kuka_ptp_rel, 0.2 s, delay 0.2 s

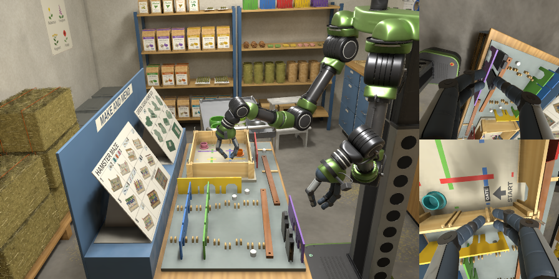R joints -24 29 86 -15 -84 -156, 624 1 998, -10 0 -100, -99 4 10, 12, tips 0 -15 145, 12 14 147, -12 14 147. L joints 61 8 130 40 -98 154, 371 526 1085, 22 -6 -97, 95 21 21, 12, tips 0 15 145, 12 -14 146, -12 -14 147. Torso joints 682. Base. Camera 685 1424 1710, 2 -91 -40, -100 0 -4

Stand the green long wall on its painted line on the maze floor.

R: PTP_REL {A1 0.04, A2 -0.09, A3 0.19, A4 0.04, A5 -0.05, A6 -0.04}
R: GRIP(12.0)
L: PTP_REL {A1 0.01, A2 -0.06, A3 0.17, A4 0.02, A5 -0.06, A6 0.04}
L: GRIP(12.5)
SET_base({forward 18.1, left 55.1, turn_left -0.05})
